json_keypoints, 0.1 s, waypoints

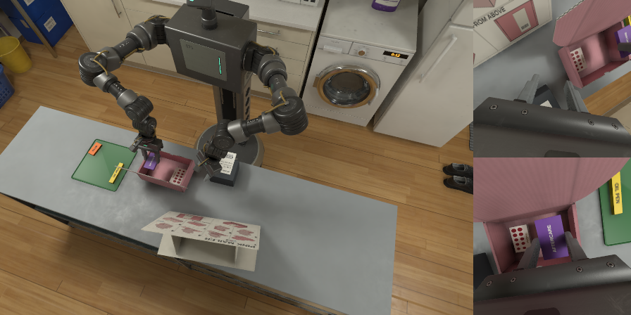R 566 -80 123, 30 4 -95, 13 -99 0, 49. L 550 181 164, 24 -32 -92, -53 -84 15, 50. Base. Camera 949 548 1261, -42 -21 -88, -41 91 -2
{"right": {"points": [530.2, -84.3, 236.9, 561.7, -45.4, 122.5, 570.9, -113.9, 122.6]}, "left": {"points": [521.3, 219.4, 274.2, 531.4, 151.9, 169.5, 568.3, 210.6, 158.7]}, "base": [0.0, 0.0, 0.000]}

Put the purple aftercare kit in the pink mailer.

{"right": {"points": [526.6, -50.2, 170.1, 556.7, -11.9, 56.0, 568.7, -74.0, 55.9]}, "left": {"points": [521.2, 219.2, 273.9, 531.3, 151.6, 169.2, 568.2, 210.3, 158.4]}, "base": [0.2, 0.0, 0.000]}
